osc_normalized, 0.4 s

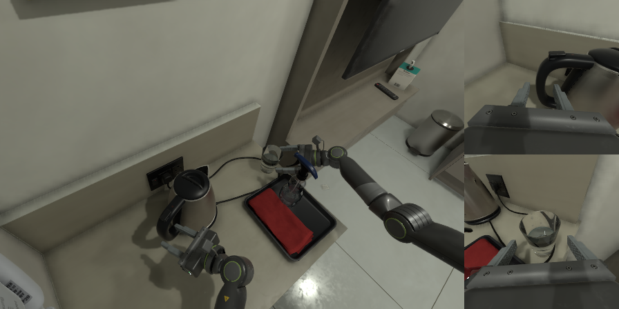R 721 104 799, 32 84 -44, 93 -35 0, 105. L 409 507 854, 56 77 -30, 81 -59 2, 47. Camera 148 446 1531, 63 -15 -76, -10 -99 11

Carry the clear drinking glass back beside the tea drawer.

[-0.032, -0.306, 0.114, -0.035, 0.015, 0.130, -0.91, -0.005, -0.142, 0.101, -0.290, 0.264, -0.154, 0.06]
